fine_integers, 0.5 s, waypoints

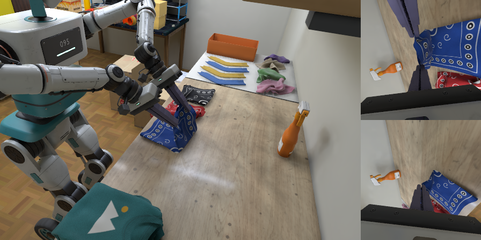R 597 -69 986, 67 33 -66, -72 12 -68, 3. L 617 41 980, 70 -6 -71, -71 11 -70, 2. Base. Camera 763 -703 1466, -18 79 -58, 96 28 9
59724,-6942,98585,-16527,16220,-3479,301,61690,4147,97981,-16496,18866,-7425,224,0,0,0

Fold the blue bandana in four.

54369,-6035,95399,-16541,16235,-3467,227,56847,5001,94724,-16214,18573,-7777,144,5,-1,0
